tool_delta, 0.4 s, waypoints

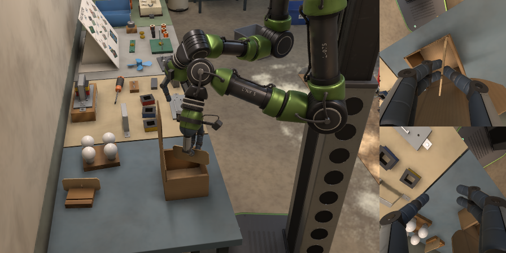R -49 755 1240, -3 100 -1, 86 2 -52, 48, tips 0 -33 146, 12 32 146, -12 32 146. L 4 746 949, 2 99 12, -38 12 -92, 0, tips 0 8 145, 12 -8 146, -12 -8 146. Base. Camera 1734, 0 57 82, 100 1 0

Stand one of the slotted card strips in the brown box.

R500500500t500500500i500500501m500500501 L466476564497489482500t500492497i500507498m500507497 B500501500
